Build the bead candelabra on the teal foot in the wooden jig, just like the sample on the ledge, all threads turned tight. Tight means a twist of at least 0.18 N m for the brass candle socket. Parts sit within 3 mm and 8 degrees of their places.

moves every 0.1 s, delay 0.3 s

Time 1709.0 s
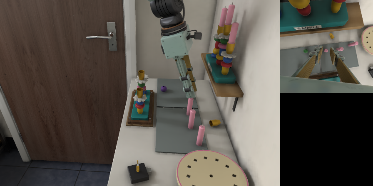C533 R549620436532594489467500406036e451460400

hold
hold
R500499500500500500478
hold
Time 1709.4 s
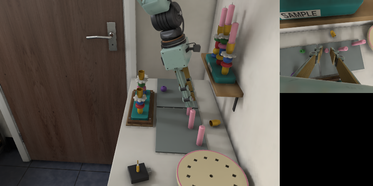C533 R550628436532594488467500406036e453464402

hold
hold
hold
hold
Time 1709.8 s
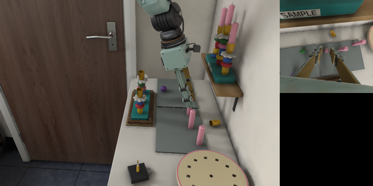C533 R550628436532594488467500406031e453464401

hold
R500500500500500500493
R500500500500500500504
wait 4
R500491500
R500484500
R499490500
